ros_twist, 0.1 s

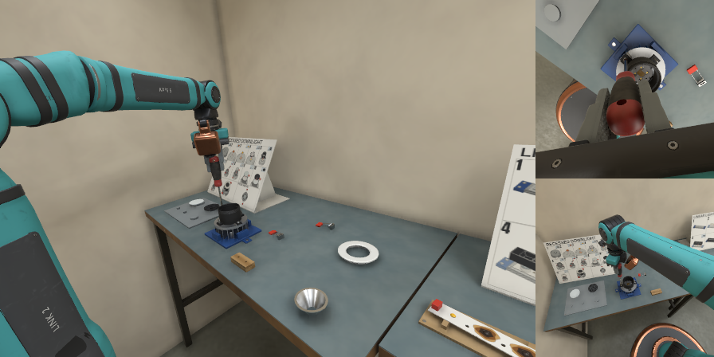R 465 290 223, 1 2 -100, 88 -48 0, 31. Camera 175 -485 399, 51 81 -28, 83 -55 -11

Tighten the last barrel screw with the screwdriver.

twist: {linear: {x: -0.008, y: 0.000, z: 0.005}, angular: {x: -0.01, y: -0.01, z: 1.82}}
gripper: {position: 0.022}
